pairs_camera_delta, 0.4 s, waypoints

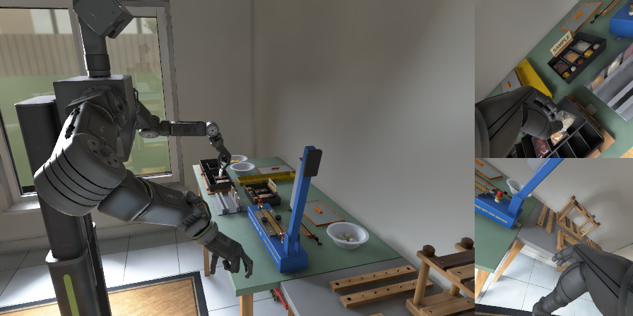R -19 284 756, 2 95 32, 100 1 -10, 74, tips 13 -4 105, 20 83 106, 6 83 105, -9 34 55, -18 33 50. L -79 47 1526, -28 93 23, -94 -21 -27, 1, tips 13 -32 103, 20 -47 104, 6 -46 104, -9 -35 51, -18 -34 46. Base. Camera 652, -2 -95 -32

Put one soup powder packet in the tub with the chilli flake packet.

R: position x=+0 y=+1 z=-1 rotation rx=-0.1 ry=+0.0 rz=+0.0 grip=-1 thumb thumb_x=+0 thumb_y=+0 thumb_z=+0 index index_x=+0 index_y=+0 index_z=+0 middle middle_x=+0 middle_y=+0 middle_z=+0 ring ring_x=+0 ring_y=+0 ring_z=-1 little little_x=+0 little_y=+0 little_z=+0 | L: position x=+0 y=+13 z=+4 rotation rx=+0.4 ry=+0.1 rz=-0.1 grip=-1 thumb thumb_x=+0 thumb_y=-1 thumb_z=+0 index index_x=+0 index_y=+0 index_z=+0 middle middle_x=+0 middle_y=+0 middle_z=+0 ring ring_x=+0 ring_y=+0 ring_z=+0 little little_x=+0 little_y=+0 little_z=+0 | base forward=+0 left=+0 turn_left=+0.0
